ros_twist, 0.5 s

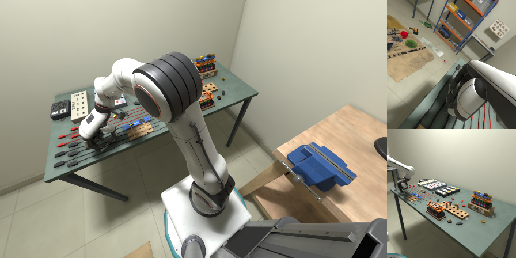R 515 307 18, 0 4 -100, -13 99 4, 5, tips 24 47 155, 25 86 157, 9 61 105, -14 57 94, -30 55 84. Base. Camera 4 118 588, 50 -32 -80, -54 -84 0

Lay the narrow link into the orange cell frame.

twist: {linear: {x: 0.001, y: 0.043, z: -0.008}, angular: {x: 0.02, y: 0.01, z: 0.15}}
gripper: {position: 0.005}
thumb: {thumb_x: 0.000, thumb_y: 0.000, thumb_z: 0.000}
index: {index_x: 0.000, index_y: 0.000, index_z: 0.000}
middle: {middle_x: 0.000, middle_y: 0.000, middle_z: 0.000}
ring: {ring_x: 0.000, ring_y: 0.000, ring_z: 0.000}
little: {little_x: 0.000, little_y: 0.000, little_z: 0.000}
cmd_vel: {linear: {x: 0.000, y: 0.000}, angular: {z: 0.000}}
